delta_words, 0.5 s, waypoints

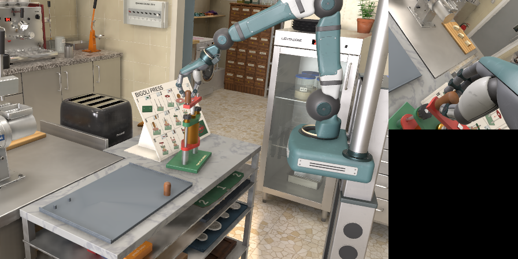R 0 369 1460, 0 100 0, -97 0 23, 16, tips 15 33 124, 24 64 125, 6 64 125. Base. Camera 670, 2 33 94, 100 -6 0

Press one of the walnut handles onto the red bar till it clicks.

R right 1 down 17 close 16t503528488i498485495m500486494 B500500500
